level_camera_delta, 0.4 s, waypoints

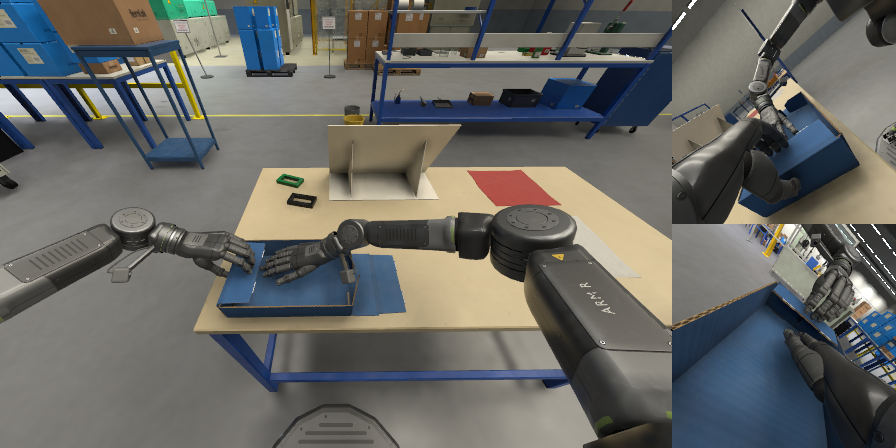R -95 546 339, -20 98 0, -98 -20 -1, 30, tips 55 104 74, 26 143 97, 4 153 102, -17 145 97, -40 123 85. L -242 468 313, 41 91 1, -91 41 -1, 49, tips 15 -15 124, 21 -78 125, 4 -80 126, -12 -79 122, -27 -81 110. Base. Head 0 39. Camera 532, 0 70 72, 100 0 0

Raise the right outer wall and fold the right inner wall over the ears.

R532459486500501478499i500500500m500500500r500500500 L499501500500500500501t500501500i500500500m500500500r500501500l500500500 B500500500
